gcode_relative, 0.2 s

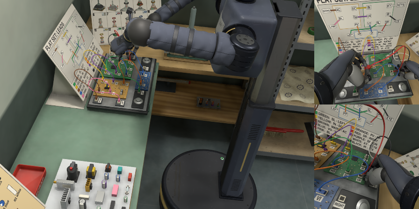R 502 -316 843, 4 34 -94, 100 -7 1, 0, tips 15 36 124, 16 54 126, 6 45 63, -10 43 56, -22 42 51. L 516 -154 970, -15 -52 -84, -93 -20 29, 2, tips 18 -34 106, 19 -57 107, 7 -45 63, -11 -43 56, -22 -42 51. Base. Camera 308 1279 1899, 1 -76 -65, -99 -8 7

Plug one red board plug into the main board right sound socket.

T1 G91 G1 X-0.4 Y6.0 Z-0.6 A0.0 B0.0 C0.0 S0.5
T2 G91 G1 X0.0 Y0.0 Z0.0 A0.0 B0.0 C0.0 S0.2
